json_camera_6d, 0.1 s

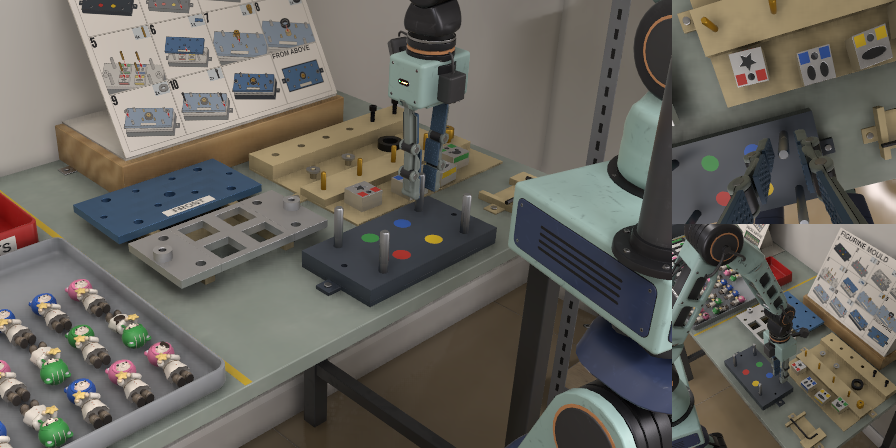R 119 -63 1293, -2 88 48, 74 -31 60, 28. Base. Camera 1436, 2 -88 -48
{"arm": {"position": [0.119, -0.063, 1.293], "rotation": [-0.675, -0.366, 0.641, 0.738, -0.311, 0.599], "gripper": 0.028}, "base": [0.000, 0.000, 0.000]}

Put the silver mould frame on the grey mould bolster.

{"arm": {"position": [0.119, -0.069, 1.290], "rotation": [-0.675, -0.366, 0.640, 0.737, -0.311, 0.600], "gripper": 0.028}, "base": [0.000, 0.000, 0.000]}
